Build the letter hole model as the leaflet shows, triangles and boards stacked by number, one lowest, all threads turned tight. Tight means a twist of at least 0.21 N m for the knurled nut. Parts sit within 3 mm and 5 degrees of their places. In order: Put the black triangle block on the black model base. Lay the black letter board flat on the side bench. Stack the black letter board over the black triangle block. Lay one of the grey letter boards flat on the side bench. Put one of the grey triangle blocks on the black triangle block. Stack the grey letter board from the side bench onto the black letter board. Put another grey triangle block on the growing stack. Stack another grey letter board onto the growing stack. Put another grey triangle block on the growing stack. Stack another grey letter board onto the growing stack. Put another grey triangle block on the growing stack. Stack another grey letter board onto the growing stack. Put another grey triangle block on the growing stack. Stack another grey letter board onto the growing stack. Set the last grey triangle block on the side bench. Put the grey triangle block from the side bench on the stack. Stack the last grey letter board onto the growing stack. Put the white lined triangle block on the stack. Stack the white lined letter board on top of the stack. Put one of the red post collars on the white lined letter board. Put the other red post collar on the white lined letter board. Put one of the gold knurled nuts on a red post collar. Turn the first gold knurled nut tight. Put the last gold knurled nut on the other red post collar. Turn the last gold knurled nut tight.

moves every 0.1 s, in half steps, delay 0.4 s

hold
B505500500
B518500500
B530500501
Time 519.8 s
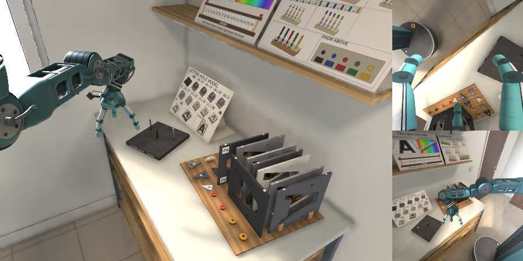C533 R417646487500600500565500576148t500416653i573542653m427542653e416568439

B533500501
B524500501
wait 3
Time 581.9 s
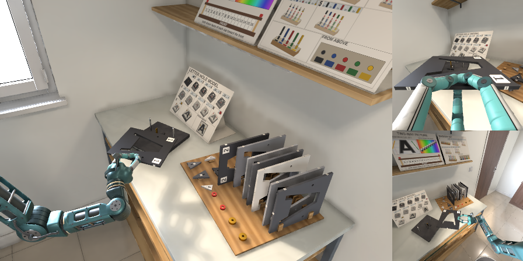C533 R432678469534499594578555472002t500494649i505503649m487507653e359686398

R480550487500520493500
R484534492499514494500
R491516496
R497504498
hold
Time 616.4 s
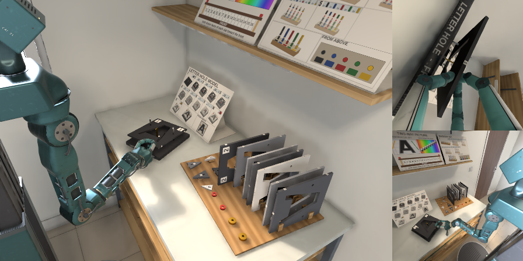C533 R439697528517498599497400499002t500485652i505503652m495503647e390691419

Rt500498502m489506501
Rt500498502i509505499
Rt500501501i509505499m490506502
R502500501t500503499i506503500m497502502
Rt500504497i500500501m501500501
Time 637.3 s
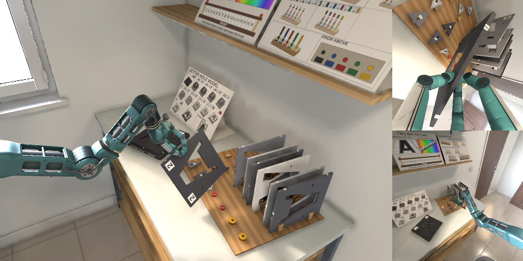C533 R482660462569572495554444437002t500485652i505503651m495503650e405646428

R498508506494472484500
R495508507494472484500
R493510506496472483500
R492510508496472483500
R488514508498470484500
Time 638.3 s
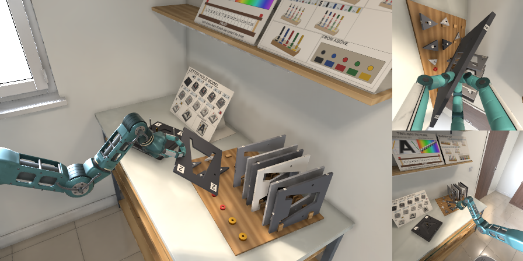C533 R481665467582549530556420476002t500485652i505503651m495503650e395662420

R474522504501472483500
R474522504501474483500
R471522503503474484500
R467520501504474484500
R465520500505474483500
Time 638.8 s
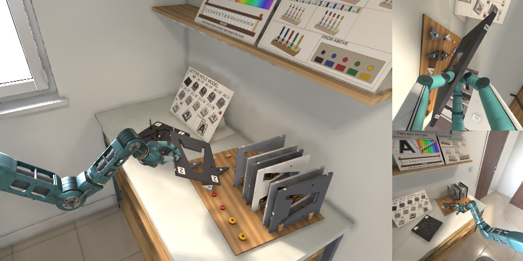C533 R476670469578539550550414489002t500485652i505503651m495503650e390669415

R466520499503476482500
R464524498503478484500
R460526498504478484500
R458526495507478483500
R459526494505480483500
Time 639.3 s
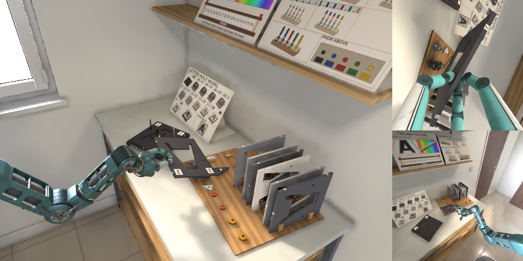C533 R466676470567525570536407499002t500485652i505503651m495503650e380678408

R457526493504482484500
R456526492506484485500
R454526491507484483500
R449528492508484482500
R435538485511484479500
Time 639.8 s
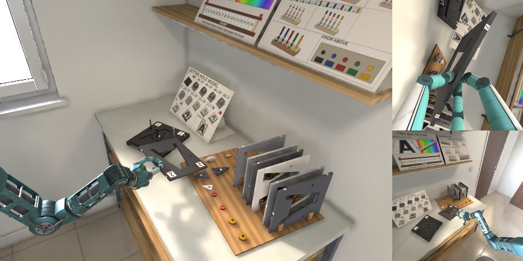C533 R455683469554513583521402501002t500485652i505503651m495503650e369684402

R420548479514484478500
R424552479512488481500
R439550481508494486500
R459542485504498491500
R472532488
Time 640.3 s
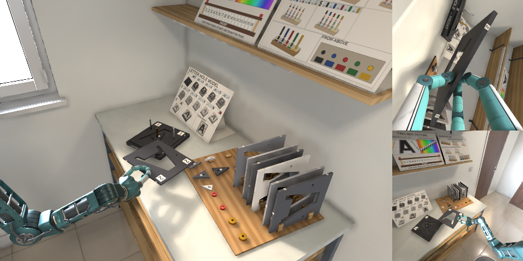C533 R442690467544500590507400496002t500485652i505503651m495503650e357688397

R487516495501500498500
R496504498
hold
hold
R502514501500500500500
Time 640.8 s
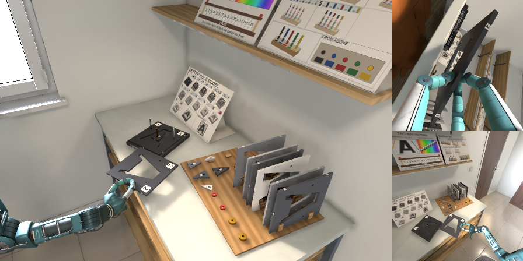C533 R427702462538490592496401490002t500485652i505503651m495503650e340691392

R502528501497502501500
R501534503495502502500
R501534503
R502526501
R502516501500502500500
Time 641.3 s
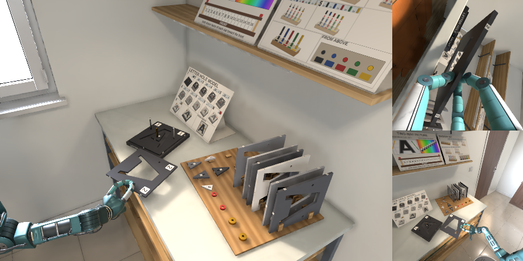C533 R427703462538490592496401490002t500485652i505503651m495503650e340691392

R500512500
R498510499
R498506499
hold
hold
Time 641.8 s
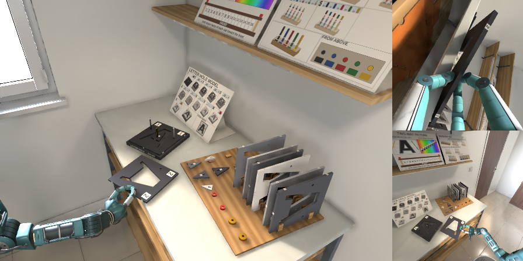C533 R428711462539493592497400493002t500485652i505503651m495503650e341691392

Rt500518491i480488485m519489486
Rt500500499i499500500m501500500
Rt500499500i501500500m499500500
Rt500499500i501501500m499501500
Rt500499499i501501499m499501499
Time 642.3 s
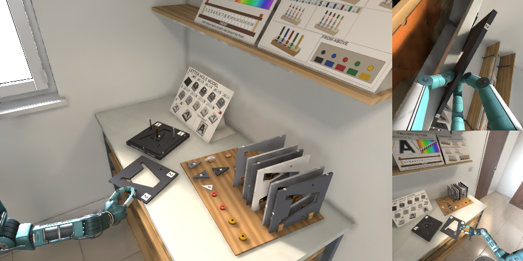C533 R427712462539492592497400493002t500485652i505503651m495503650e341691392

Rt500498499i501501499m499501499
R500504500t500491499i512507499m490506500
Rt500491500i516509499m485508501
Rt500495501i516509500m484509502
Rt500500501i507504501m492505502
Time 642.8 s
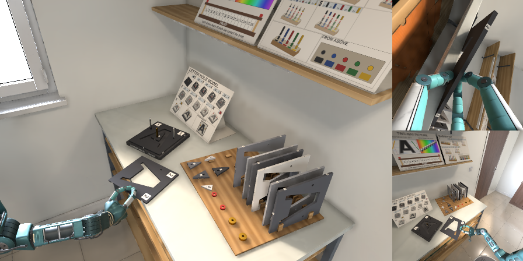C533 R427712462539492592497400493008t500482652i508505652m492505651e341691392

Rt500502500i500500501m499501501
Rt500502500
R498500495i498499501m502499500
R495500487
R491500481
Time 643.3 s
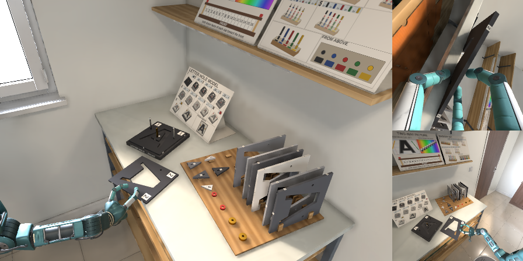C533 R427713462539493592497400493037t500474652i524514652m476514652e341691392

R490500478
R489500476
R486498470
R484500465m501500500
R483500463
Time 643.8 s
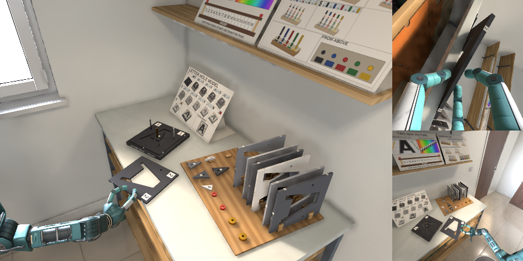C533 R426713459539493592497400493033t500476652i522512653m478513652e338691391

R488500471
R495500487
hold
hold
hold
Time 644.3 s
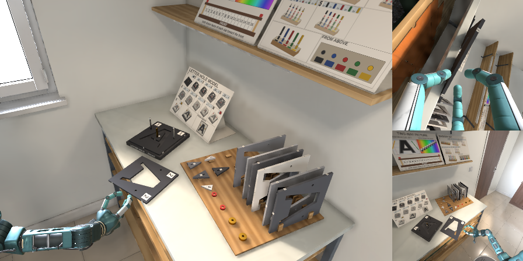C533 R422713450539493592497400493033t500476652i521512653m479512652e334690391

hold
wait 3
R483488499499500497500t500494500i505503500m495503500
R464472498500500494500t500490500i508504500m492505500
R449460498500500489500t500492500
R445456496500500489500
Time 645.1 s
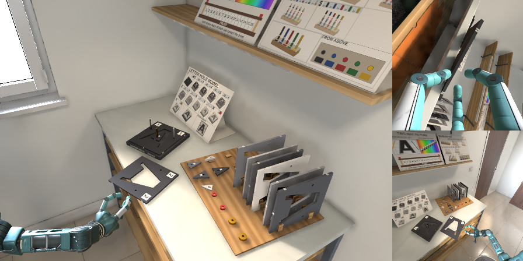C533 R422713450539492592497400493033t500476652i521512653m479512652e333690391

R453462498502500490500
R468472498
R483484499502500496500
hold
hold
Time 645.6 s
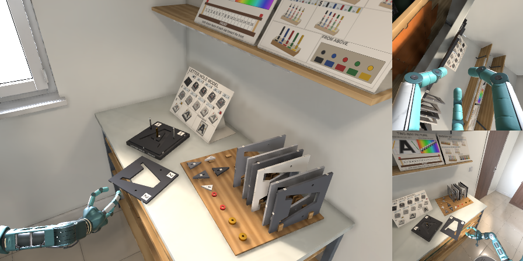C533 R411704449539490592490401494050t500467652i529517653m471517652e323689390

hold
R500496500
R500484500e502484501
R500468500e502466501
R500454500e502456501
R500446500e502456501
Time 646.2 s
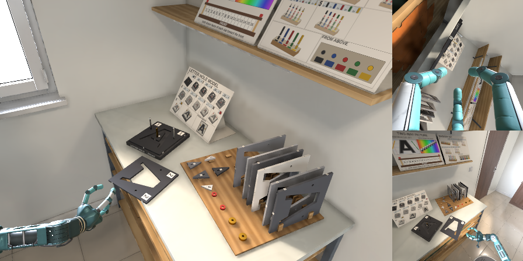C533 R408701449539488591487401493051t500467652i529517653m471517652e318688390

R500452500e502458501
R500458500e502460501
R500460500e502460501
R500462500e502460501
R500474500e502460501
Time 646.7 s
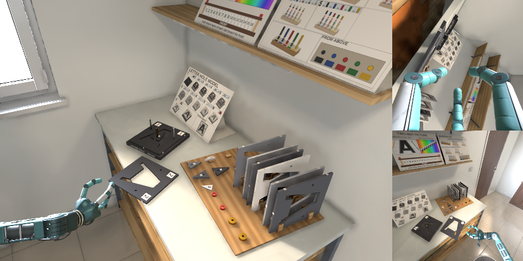C533 R408691449539488591488401493051t500467652i529517653m471517652e318680390

R500488500e502476501
hold
hold
hold
hold
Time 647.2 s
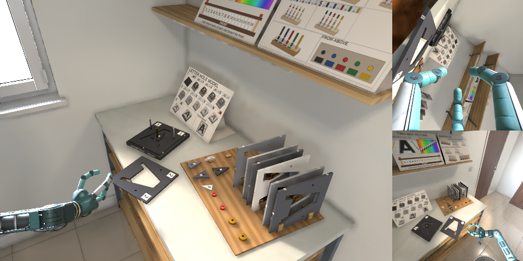C533 R408681449539488592487401493051t500467652i529517653m471517652e318669390

B501500500
B507500500
B518500500
B531500500
B542500500
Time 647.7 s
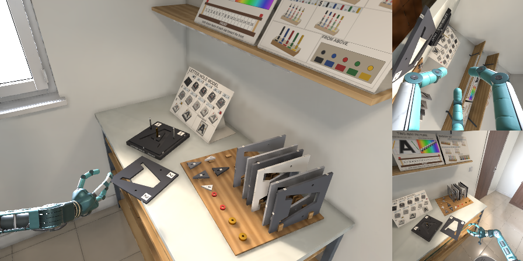C533 R408681449539488591487401493051t500467652i529517653m471517652e318668390

B551500500
B558500500
B563500500
B565500500
B565500500
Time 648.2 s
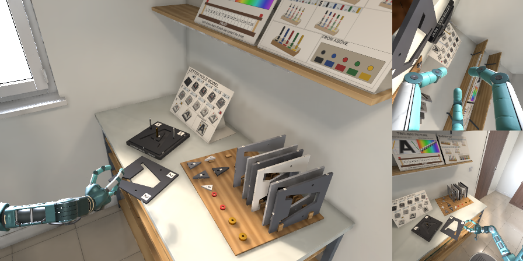C533 R420681456539488591487401493051t500467652i529517653m471517652e328668396

B562500500
B558500500
B551500500
B542500500
B530500500
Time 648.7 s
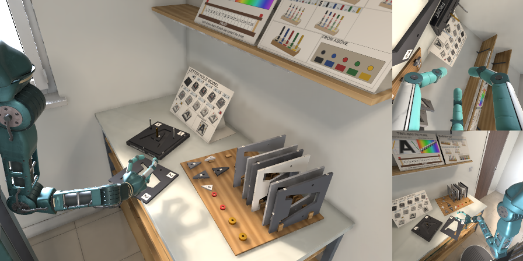C533 R451681472539488592488401493051t500467652i529517653m471517652e357668412

B519500500
hold
hold
R498498499498498499500 B500500500
R518506508488494493500
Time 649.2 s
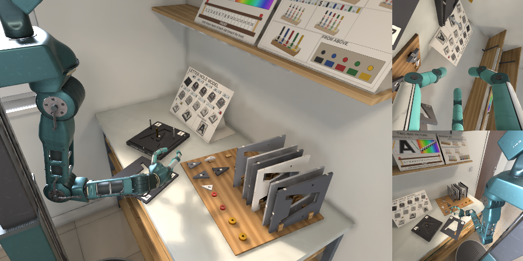C533 R471682484539489592488401493051t500467652i529517653m471517652e379668424

R543514516477488488500
R555516519471484486500
R551516517469484485500
R548514516469484485500
R546512515469484485500
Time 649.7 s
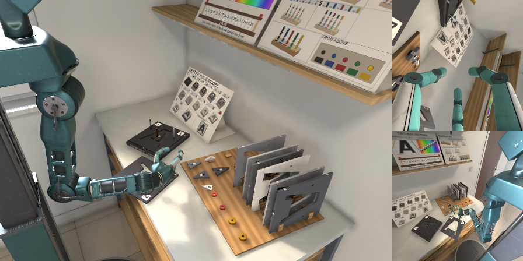C533 R474682485535492593484401498051t500467652i529517653m471517652e384669425

R548514516467484486500
R551514517466486488500
R552514516465486490500
R548514514465486490500
R541510511470488489500
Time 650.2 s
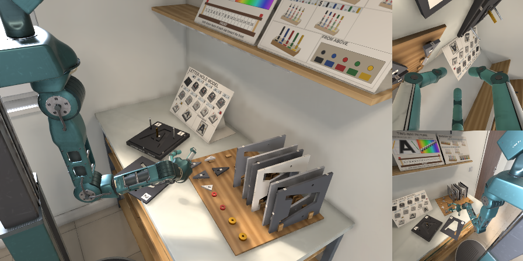C533 R487687490521515597469407521051t500467652i529517653m471517652e403671427

R534506508473490491500
R529506508475490494500
R530506506475490494500
R530506506475490494500
R530504506475490492500
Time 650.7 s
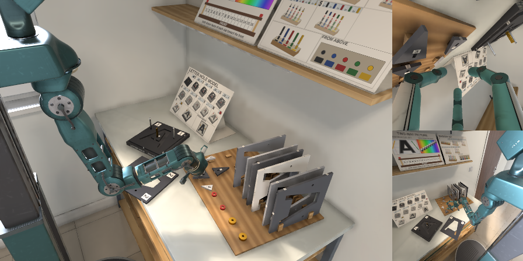C533 R500691494511543589454422543051t500467652i529517653m471517652e424668433

R528504505475490494500
R524502504475490494500
R523502503475490494500
R522502500475492494500
R523502501474492495500
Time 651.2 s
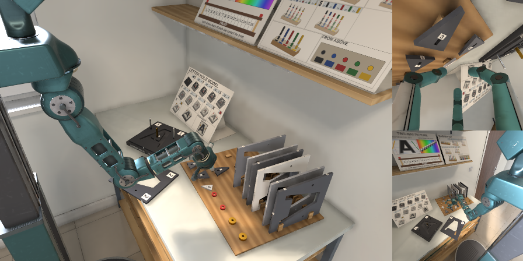C533 R507693495507561579446436554051t500467652i529517653m471517652e432664437

R523502503474490495500
R519502502474488495500
R514500497473490497500
R513498495473490497500
R515500495473490497500
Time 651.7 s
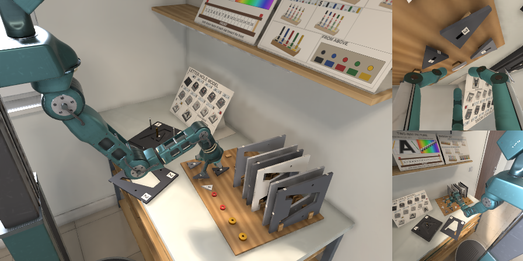C533 R513694495504578563438453562051t500467652i529517653m471517652e441660443

R514502497473490497500
R512500497473490497500
R511496494470490498500
R509494493470490498500
R508494492470490498500
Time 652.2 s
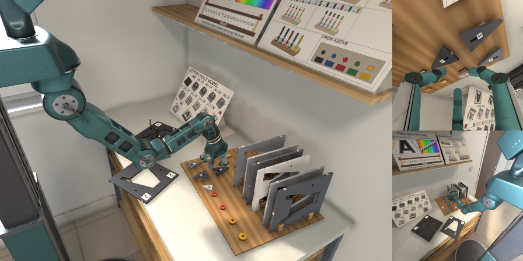C533 R517695494501591542430471565051t500467652i529517653m471517652e447654450

R508496492470490500500
R506492492470492500500
R505490493474492500500
R502494494483494499500
R501498498
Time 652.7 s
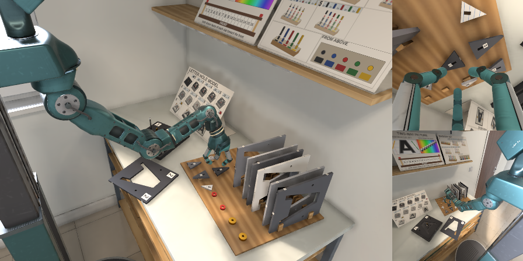C533 R520694491500599513423492563051t500467652i529517653m471517652e452647459

hold
hold
R502520501
R502538501
R503544499
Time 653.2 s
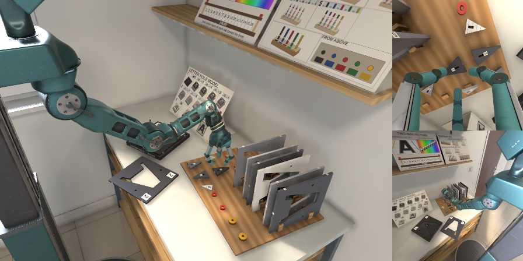C533 R521693490500600500420500560051t500467652i529517653m471517652e453644463

R503542499
R502538501
R500532500
R500524500
R500516500
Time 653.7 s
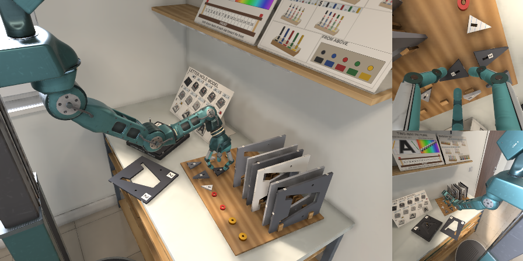C533 R521701490500600500420500560051t500467652i529517653m471517652e453644462

R500512500
R500510500
R500506500
hold
hold
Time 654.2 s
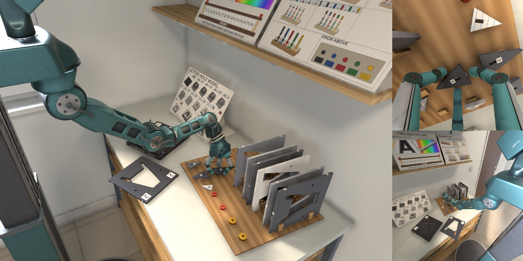C533 R522707490500600500420500560051t500467652i529517653m471517652e454643463

Rt500505500i495497500m504498500
hold
Rt500505500i495497500m504498500
Rt500505500i495497500m504498500
Rt500505500i495497500m504498500
Rt500505500i495497500m504498500
Rt500503499i495497498m504498499
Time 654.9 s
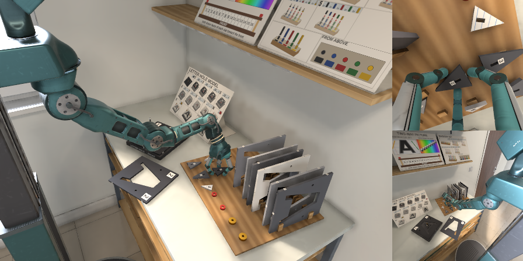C533 R522709490500600500420500560044t500470652i526515653m473515652e454643463

Rt500508496i488493494m511494495
Rt500514494i481489490m518490491
Rt500515493i481489489m519489490
hold
Ri482490491
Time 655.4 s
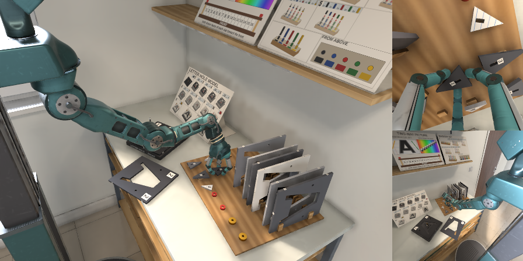C533 R521708490500600500420500560037t500474653i522513654m476514653e454643463

hold
hold
R500490500
R500478500
R500458500
R498444499
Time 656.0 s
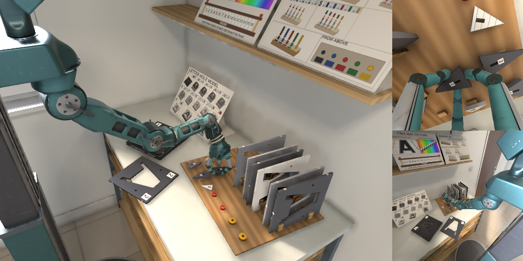C533 R522709490500600500420500560034t500475652i521512652m477513652e454643463

R500460500
R500486500
hold
hold
R486496518498496504500
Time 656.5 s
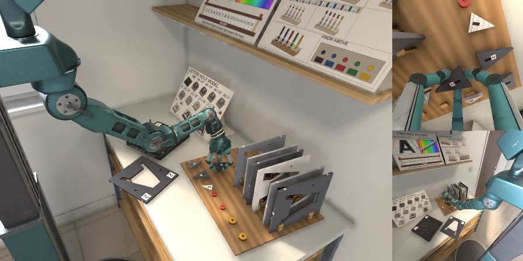C533 R522700490500600500420500560034t500475652i521512652m477513652e453644462

R469490537496492505500
R449482559494488504500
R433478571493484506500
R424476576492484508500
R424474576493484506500
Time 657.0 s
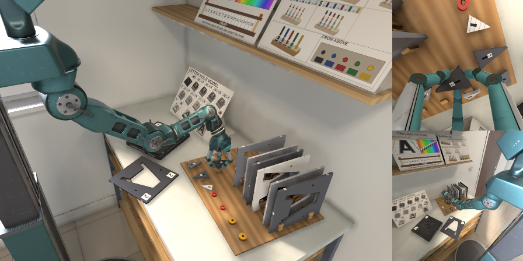C533 R520698491499600500420499559034t500475652i521512652m477513652e453643463

R423472574494484504500m518488491
R422472571496484505500m518488491
R420472570498484504500m518488491
R421472569499484502500m518488491
R419472568500484500500m518488491
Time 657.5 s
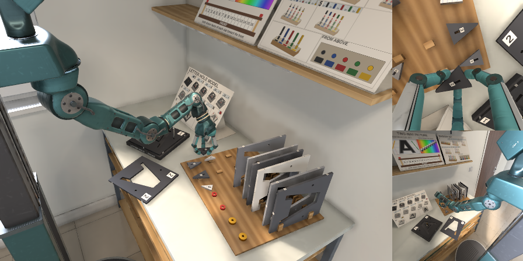C533 R503693509495600493412499548034t500475652i521512652m477513652e446642473

R419472568503484499500m518488491
R419476568505484498500m518488491
R417480567506484496500m518488491
R414488565509482495500m518488491
R413496561510484496500m518488491
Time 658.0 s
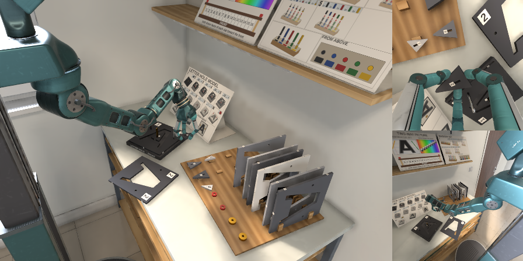C533 R481685527495599490406499534034t500475652i521512652m477513652e435640483

R421502553510486498500m518488491
R434504544508488497500m518487491
R449504533507490499500i483490492m518487491
R465502522506494501500m518487491
R482500512m518487491
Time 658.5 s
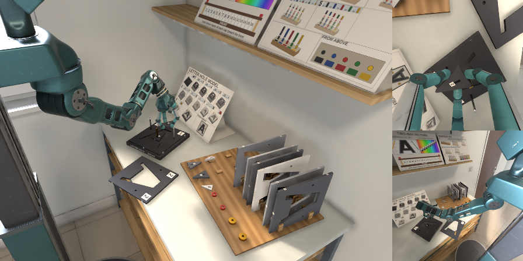C533 R458681545500600496402501519034t500475652i521512652m477513652e422640490

Rm517487491
Rm517487491
Rm517487491
R500504500m517487491
R502524501502498501500m517487491
